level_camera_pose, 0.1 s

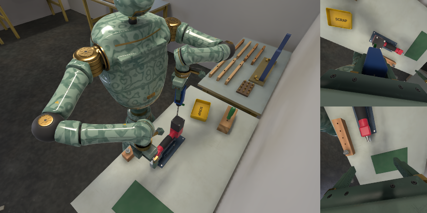R -53 715 325, -1 100 1, 78 1 -62, 110. L 110 587 594, 2 100 -3, -43 -2 -90, 42. Base. Camera 968, 2 75 66, 100 -2 0
R487679331499600501578501438110 L528647399502600497457498410042 B500500500

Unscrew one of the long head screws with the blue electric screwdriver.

L528648399502600498457499410031
